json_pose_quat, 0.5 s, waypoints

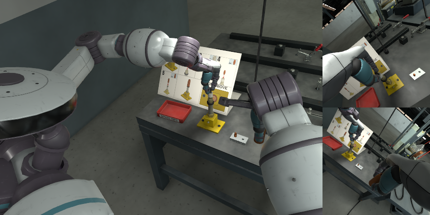R 663 -224 300, 0 0 -100, 90 44 0, 19, tips 22 38 153, 30 81 155, 6 75 154. L 789 110 219, -1 1 -100, -98 -21 0, 2, tips 20 -43 153, 24 -74 155, 9 -56 79. Camera 199 -498 849, 38 67 -64, 80 -59 -14
{"right": {"position": [0.663, -0.224, 0.300], "rotation": [0.001, 0.529, 0.848, 0.000], "gripper": 0.019, "thumb": [0.022, 0.038, 0.153], "index": [0.030, 0.081, 0.155], "middle": [0.006, 0.075, 0.154]}, "left": {"position": [0.789, 0.110, 0.219], "rotation": [0.002, -0.777, 0.630, 0.006], "gripper": 0.002, "thumb": [0.020, -0.043, 0.153], "index": [0.024, -0.074, 0.155], "middle": [0.009, -0.056, 0.079]}}

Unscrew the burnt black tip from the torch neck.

{"right": {"position": [0.664, -0.223, 0.301], "rotation": [0.004, 0.529, 0.848, 0.000], "gripper": 0.003, "thumb": [0.023, 0.050, 0.150], "index": [0.029, 0.071, 0.152], "middle": [0.006, 0.073, 0.154]}, "left": {"position": [0.791, 0.111, 0.218], "rotation": [0.001, -0.433, 0.901, 0.000], "gripper": 0.005, "thumb": [0.020, -0.041, 0.153], "index": [0.024, -0.075, 0.155], "middle": [0.009, -0.054, 0.088]}}
